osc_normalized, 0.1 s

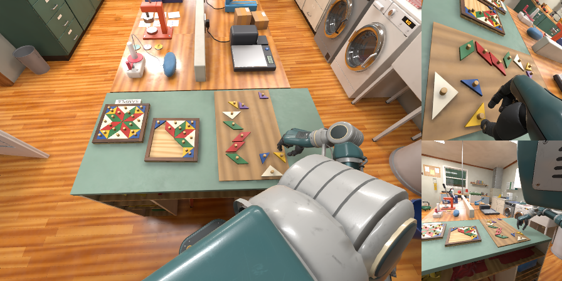R 211 -459 62, -1 0 -100, 91 41 -1, 12, tips 15 28 124, 15 65 125, 6 44 74, -10 40 66, -21 39 60. Base. Head -32 60. Camera 106 -40 695, 42 -26 -87, -52 -85 0

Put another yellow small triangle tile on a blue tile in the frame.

[0.000, 0.000, 0.000, 0.000, 0.000, 0.000, 0.75, 0.000, 0.000, 0.000, 0.000, 0.000, 0.000, 0.000, 0.000, 0.000, 0.000, 0.000, 0.000, 0.000, 0.000, 0.000, 0.000, 0.000, 0.000, 0.000, 0.000]
